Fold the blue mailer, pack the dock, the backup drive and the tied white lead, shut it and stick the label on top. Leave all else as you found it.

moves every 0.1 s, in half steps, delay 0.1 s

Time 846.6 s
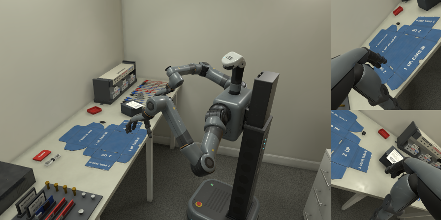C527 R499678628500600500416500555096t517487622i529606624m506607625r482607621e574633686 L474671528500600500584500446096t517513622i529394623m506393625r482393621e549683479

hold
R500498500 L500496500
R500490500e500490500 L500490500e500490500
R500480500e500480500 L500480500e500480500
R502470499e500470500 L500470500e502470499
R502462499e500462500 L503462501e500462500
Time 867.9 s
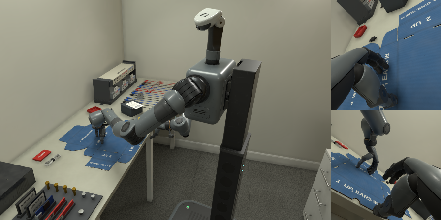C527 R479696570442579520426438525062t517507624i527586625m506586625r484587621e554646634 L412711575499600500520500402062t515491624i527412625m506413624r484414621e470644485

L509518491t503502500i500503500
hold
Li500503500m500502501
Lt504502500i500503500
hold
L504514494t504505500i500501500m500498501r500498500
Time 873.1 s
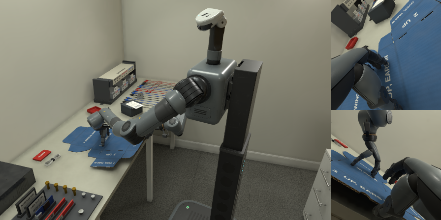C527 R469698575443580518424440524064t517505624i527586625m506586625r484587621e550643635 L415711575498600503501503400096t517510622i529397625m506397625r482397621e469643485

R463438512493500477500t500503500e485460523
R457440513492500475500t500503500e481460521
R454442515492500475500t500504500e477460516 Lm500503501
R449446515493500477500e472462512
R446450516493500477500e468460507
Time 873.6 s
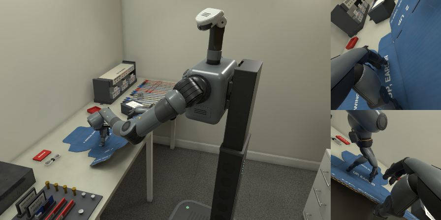C527 R461681577462592512413460528062t517507624i527586625m506586625r484587621e546632641 L415711575498600503501503400096t517510622i529397625m506397625r482397621e469643485

R441454516493500477500
R447462516494500479500 L501538493
R485498505500500496500
R527536495505500513500 Lt497494501
R548556489506500521500
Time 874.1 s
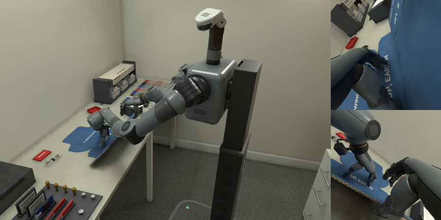C527 R454674579472596509409471529061t517508624i527586625m506586625r484587621e540625642 L415711575499600503501503400096t517510622i529397625m506397624r482397621e469643485

R548560489507500523500e533540494
R542566490508500525500e529538490
R534572492506500524500e526542485
R528574493506500521500t501500500e521542480
R521574494505500520500e515540477 Lt497494501
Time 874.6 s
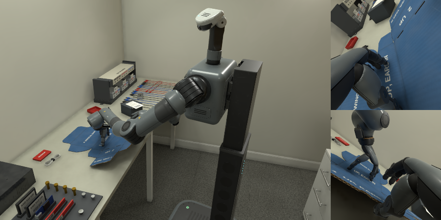C527 R466690576452586515418449526061t517509624i527586625m506586625r484587621e548636640 L415711575498600503501503400096t517510622i529397625m506397624r482397621e469643485

R515576495504500516500e509536473 Lm500503503
R508574498505500513500t500499500
R502548499
Rt499499500 Lt497494501m500503502
hold
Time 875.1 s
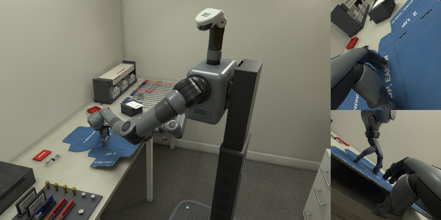C527 R470705575441579519425438524061t517508624i527586625m506586625r484587621e551645633 L415711575498600503501503400096t517510622i529397625m506397625r482397621e469643485

hold
hold
R493504504
R489506505 Lm500503501
R488506508
R489506505
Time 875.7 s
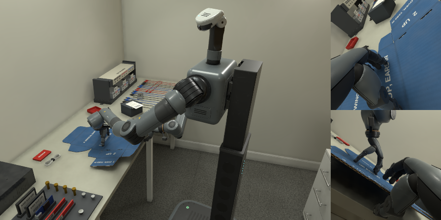C527 R470705575441579519425439524062t517508624i527586625m506586625r484587621e551645633 L415711575498600503501503400096t517510622i529397625m506397625r482397621e469643485

hold
hold
hold
L501494493t499489503i500504500m500506501r500504500e491490491
L505458488t500485502i499510500m500511500r501509500e486482469
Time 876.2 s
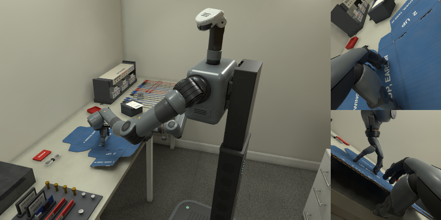C527 R469705575442579519425439524062t517508624i527586625m506586625r484587621e551645633 L415711575499600502501502400095t516509622i529398625m506397624r482397621e469643485

L525450474496506497500t501487501i499511500m500511500r501511500
L556468447496508500500t501493499i499510499m500511499r501511500
L573488432496508500500t500500499i500504500m500505500r500504500
R502500499 L571500432497508499500t500499499i500504500m500504500r500504500
R498502501 L544524458t501486499i499508500m500504500r500503500
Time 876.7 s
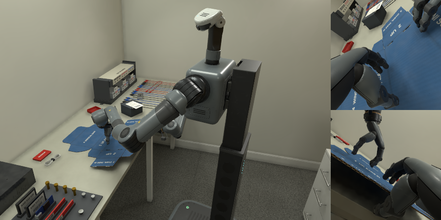C527 R468705576442579518425439524062t517508624i527586625m506586625r484587621e551645634 L427703563499600499496499400066t517494624i527412625m506412624r484410621e471642469

L515542486499502498500t500498500i500502500m500501500r500502500
L500544500r500502500
L500538500m500499500
L503540496
L503546496i500496500
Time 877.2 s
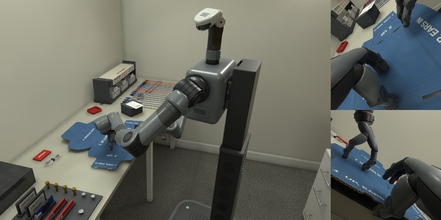C527 R469706576442579518425439524065t516505623i527586625m506586625r484587621e551645634 L430710560499600500494500400060t517491624i527417624m506414624r484414621e474644464

Rt501504500 L502544495
Rt501505500 Li501494500
Li501493501
Rt501506501 Li501492501
R492498502 Lt501500501i501491501m500498501
R479480508496496488500
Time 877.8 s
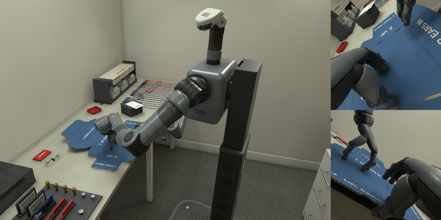C527 R469706576441579519425438524064t516505623i527586625m506586625r484587621e551645633 L430711560499600500494500400060t517493623i527418624m506415624r484414621e474644465

R467462515493494477500t501507500 Li501490500m500498501
R454458516491496473500e481454530 Li501489500
R446464516492498475500t500508500e472458521
R438472516494498479500 Lt500501500i501488500m500498501
R436480515495500480500
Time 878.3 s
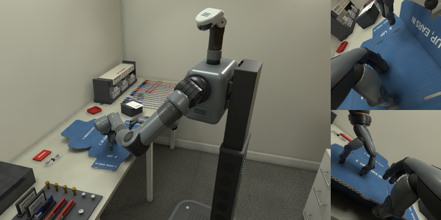C527 R462698578454588512415453524064t517506624i527586625m506586625r484587621e547637639 L430711560499600500494500400059t517492624i527417625m506414624r484414621e474644465

R434492516495500482500t500508500 Li501487500
R432502517496500484500e464480491
R433514518498500487500t501509500e464486487 Lt500502500i501486499
R437524517497500490500e469494484
R455528514t501509499 Lt500503500
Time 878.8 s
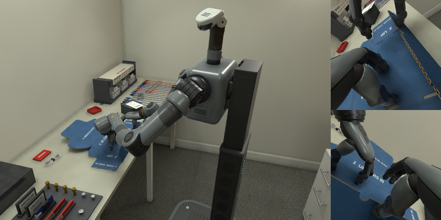C527 R447696581468594509409467525063t517506624i527586625m506586625r484587621e539632637 L430711560499600500494500400060t517491624i527415625m506414625r484414621e474644465

R473526509 Li500504500
R480528505 Li499509501m500496502
R479532508 Li499511501m500495503
R479538508 Lt500499500i499512500m500494502
R479542511t502509501 Li499512500m500494502
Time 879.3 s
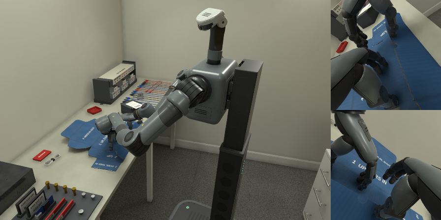C527 R441699582470595507408470525063t515506623i527586625m506586625r484587621e536633635 L430711561498600500494499400066t517494623i528406624m506416624r484414621e474644465

R482540509t503509501 Lt500498500i499511500
Lm500494502
Rt505512501 Li499508500
hold
R488538511t506513502 Lt502497501i499506501
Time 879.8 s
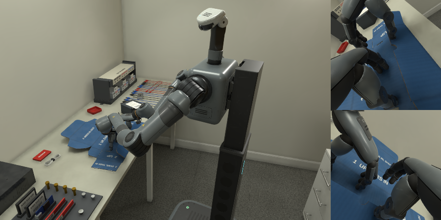C527 R440700582472596507408471525065t514505623i527586625m506586625r484587621e535633634 L430711561498600501494500400064t515494623i527415624m506412624r484414621e475645465

Lm500498502
R488540511t507514501 Lt503497501
R488544511 Li500504500m500500501
R487548509t508515501 Li500503500
R485550510 Lm500501501
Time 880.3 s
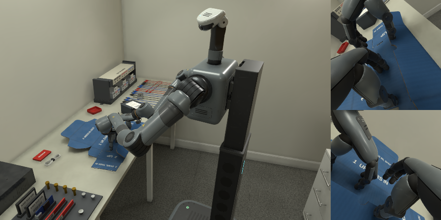C527 R440700582473596507407472525065t514505624i527586625m506586625r484587621e534633634 L430711560498600501494501400063t515493624i527416625m506411625r484414621e475645465

R489546510503504505500t509516500 Lt504497500
R504524507502504499500t509517500e505504502 Li500502500m500502501
R517502503498502492500e507488514
R529494496496502484500e509484518 Lt504496500i500501500m500503501
R544498489494500476500t504507500e508484516
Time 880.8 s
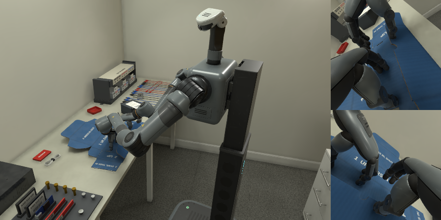C527 R443700582478597506406477526055t520514624i527586625m506586625r484587621e535631636 L430711561498600501493501400063t516495623i527417625m506412625r484414621e475645465

R550510488493496472500t501501500e507484514 Lt504494501i500499500
R548518489493492472500t499497500e507484514 L499542489m500503501
R539516489496484475500t497494500e503480514 Lt504494501i500499500m500504501
R529508485498478479500t497493500 Li500498500
R515510490498480483500t496491500 Lt504493500m500504501
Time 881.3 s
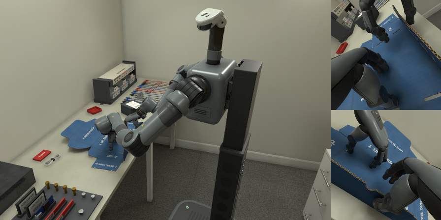C527 R456700579501600500402501520052t522517624i527586625m506586625r484587621e536626640 L430711561498600500493500400063t516494624i527417625m506412624r484414621e474645465

R504522494497484486500t496493500 Li500497500m500505501
R491538500 Lt504492500
R483546502 Li500496500
R484544504 Lm500506501
R489538501 L501536488t504491501i500495501
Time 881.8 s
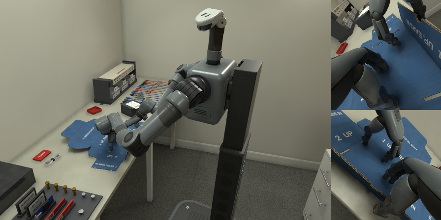C527 R458706577510599499401510509061t517508624i527586625m506586625r484587621e535626639 L430711561498600501493500400064t517494623i527416624m506412624r484414621e474645465

R493534499t500499500 L501500488m500507501
R496534502e498510492 L496460488494494496500
R501534502 L470440486497482499500t500499500i500500499
Ri501507501m500504501 L448448477500470500500t497505499i500502499m500498499
Ri501508500m500505501 L438462471502464499500t497506499m500496499
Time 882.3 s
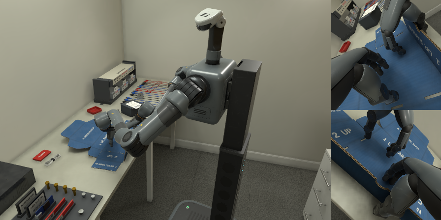C527 R456710577507600499401507509058t517507624i527580624m506582624r484587621e535628637 L429703558499600498499498400054t520486624i527412625m506419625r484414621e474642461

R505532502500498491500i501509500m500506501 L434462471502462499500i500501500
Rt500501499i501510500 L435464473502462499500t499502500m500498500
R505532502i501511501m500507502 L435464473500462500500m500499500
Ri501512501m500508502 L430468473500464500500
Ri501513501m500508502 L423474476500466500500
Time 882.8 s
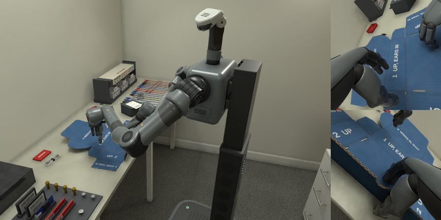C527 R456711577506600499401506508058t517508623i527581624m506583623r484587621e535628637 L413692550500600500533500406062t517492623i527414625m506415625r484414621e473639457

Rt500500501i501514501m500509502 L409486484500470500500
Ri501514500 L395494493500474500500
Ri501515500m500509502 L390500495500474500500
Ri501516499 L390502495500474500500
L389502494500474500500
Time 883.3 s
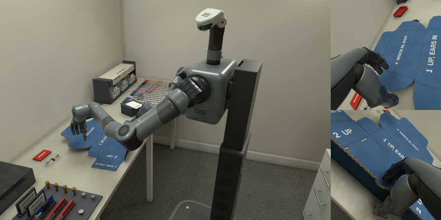C527 R457710577506600499400506508059t517508624i527582625m506585624r484587621e535628638 L389687546500600500558500419062t517492624i527414625m506414624r484414621e467636466

Ri502517499m500509502 L396500494500478500500
Ri502518499 L434504498499486503500
Ri502518498m500510501 L471506501
Ri502517498
Ri501508499m500504501 L494506501500500500500
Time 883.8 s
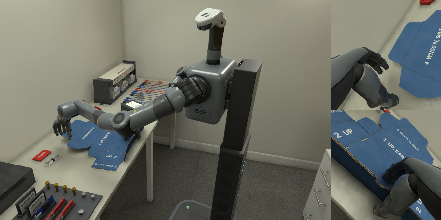C527 R456710577505600499400505507064t517508624i528591625m506587624r484587621e535628638 L371686545500600500570500429062t517492624i527414625m506414624r484414621e461631480

Rt500508500i500495501m500499501r500496500 L494512501
Rt501517499i499488501m500495501r500499500 L487540502
Rt501523497i499484500m500493500r500497500 L485572501499498498500
Rt501512498i499488500m500496500 L488586504
R511532504i499487500m500493500r500495500 L495582503
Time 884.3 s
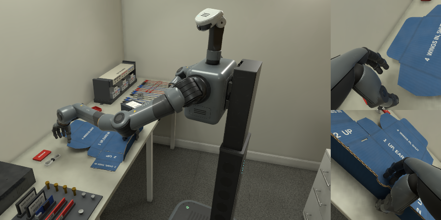C527 R455710577505600499400505507048t517521623i527589625m506583624r484584621e535628637 L369693544500600500571500430062t517492624i527414625m506414624r484414621e461632483

Rt500503499i499489500r501492500 L499568503
Rt500501500i499490500m500496500 L502548499
Rt500499500 L514512497
Rt500498500i499491500r500498500 L529476494
L534444492e513512410
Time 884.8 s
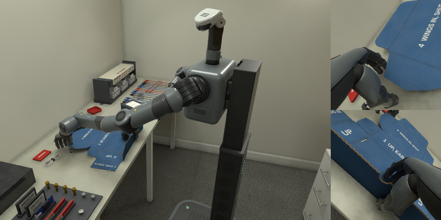C527 R455711577505600498400505507046t517520623i527589624m506577624r485576621e535628637 L370707545500600500571500430062t517492624i527414625m506414624r484414621e463635489

Rt500499501i499492501 L536430491502502499500
Rt500499501m500501501 L541428493501506497500i500503500
Rt500499500 L547432492498510496500i500505501
Rt500499500 L554438488498512496500i499506501
R513532503t500494500i500496501m500504501r500503500 L560444485499514498500i499507501
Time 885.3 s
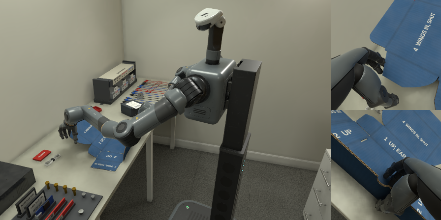C527 R455711577505600498400505507049t517518624i527589624m506577624r485575621e535628637 L380688542499600500569501428064t517492624i528410624m506414624r484414621e466635468

Rt500492500m500509500r499511500 L566452484499516498500i499508500
Rt500493500 L571460484498518496500i499508500
L574470483501518497500i499508500
Rt500498500m500504501 L576476482504518500500
L579486480504518500500
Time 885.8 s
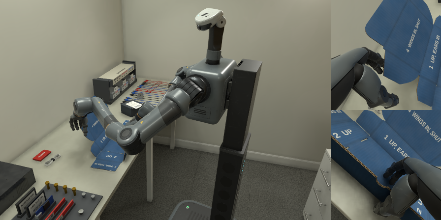C527 R456711577505600498400505508060t517510624i528590624m506583624r484585621e535628637 L398673537498600501560502420061t517492624i527416625m506414624r484414621e473633451

L581496479505518502500
L581506479505518502500i500501500
L581514479505518502500i500500501
L579522478507518501500i500499501
L565526478507514501500i500499500
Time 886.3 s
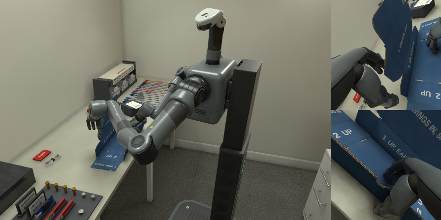C527 R456711577505600498400505508061t517509624i528590624m506583624r484586621e535628637 L421671531496600507546508412060t517492624i527417625m506414624r484414621e486630434

L504514478502504499500i500499500
L441500476495490496500
L419502478493480495500i500499500
Rt500504500i499491500m500499501r500497500 L429512480493472495500
Rt500507500m500495501r501489500 L440518483494468496500
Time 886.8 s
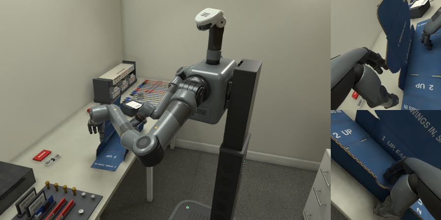C527 R456711577505600499400505508061t517509624i527590624m506583624r484586621e535628637 L419674525496600508548509413062t517492624i527414625m506414624r484414621e489628431

L448520486494466496500
L463524494499466494500
L483526502504468491500
L495528507510470488500
L500530509512470489500
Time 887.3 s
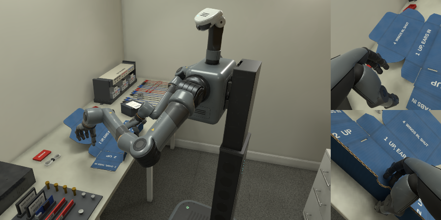C527 R455711577505600499400505507053t517515624i527588624m506581624r485575621e535628637 L409679522501600505572503431062t517492624i527414625m506414624r484414621e487634436

L503532510512470489500
L505532509512470487500
L503530510512470487500
L503528510511472490500
L501518506508482494500
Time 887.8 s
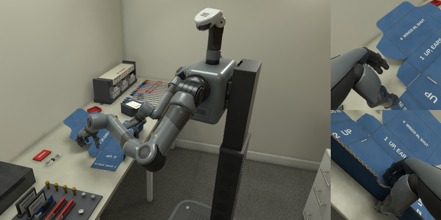C527 R455711577505600499400505507053t517515624i527588624m506581624r485575621e535628637 L411687524509598518589501454062t517492624i527414625m506414624r484414621e492643440

L499508503
hold
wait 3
L496502502
L495504503
hold
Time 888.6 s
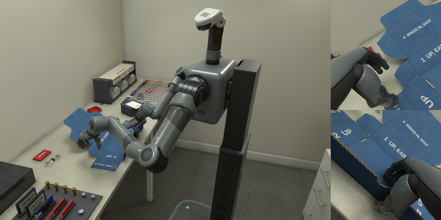C527 R455711577505600499400505507053t517515624i527588624m506581624r485575621e535628637 L411689525510597523592500461062t517492624i527414625m506414624r484414621e493646441

L497502504
hold
hold
L481532521497494499500
L466562540494486501500
L462574549495486503500
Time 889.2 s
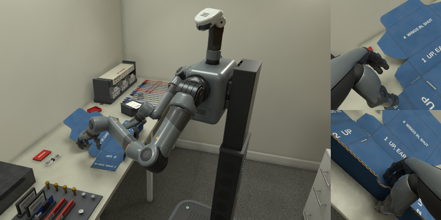C527 R455711577505600499400505507053t517515624i527588624m506581624r485575621e535628637 L410691526509597522593500463062t517492624i527414625m506414624r484414621e492647444

L468570543495488503500
L482562531
L498552519500496500500
L518528513510498497500e515510499
L530506514520500495500
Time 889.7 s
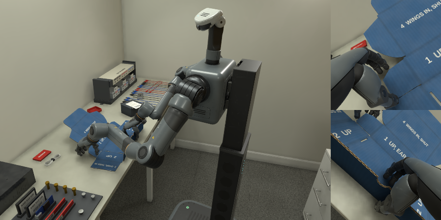C527 R455711577505600499400505507053t517515624i527588624m506581624r485575621e535628637 L404708536507598520596499471062t517492624i527414625m506414624r484414621e490654458

L527494513528500493500
L520494512534500492500
L517498516537498493500
L520500521538494496500
L526502525538492503500
